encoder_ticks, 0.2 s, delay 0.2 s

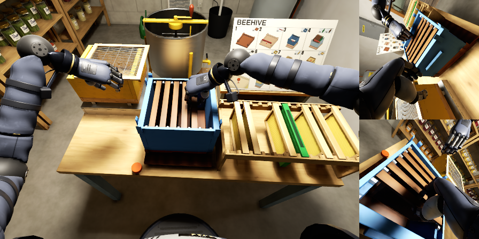R joints 80 39 -92 93 99 -47 -43, 555 -75 217, 18 0 -98, 6 100 1, 8, tips 16 31 124, 15 62 125, 7 45 63, -10 43 56, -22 42 51. L joints 41 35 -16 93 75 -90 -75, 581 232 276, 41 -3 -91, 7 100 0, 36, tips 15 -21 125, 21 -72 126, 4 -73 126, -12 -73 122, -27 -75 109. Torso joints 699. Base. Camera 124 -2 701, 59 -2 -81, -4 -100 0
2962,2494,1004,3107,3169,1518,1558,8,16,31,124,15,62,125,7,45,63,-10,43,56,-22,42,51,2512,2445,1865,3111,2907,1019,1192,36,15,-21,125,21,-72,126,4,-73,126,-12,-73,122,-27,-75,109,699,0,0,2048

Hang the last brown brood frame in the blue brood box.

2964,2496,1007,3107,3171,1513,1557,13,16,27,124,16,66,125,7,45,63,-10,44,55,-21,42,51,2512,2445,1865,3111,2907,1019,1192,36,15,-20,125,21,-72,126,4,-73,126,-12,-73,122,-27,-74,109,699,0,0,2048
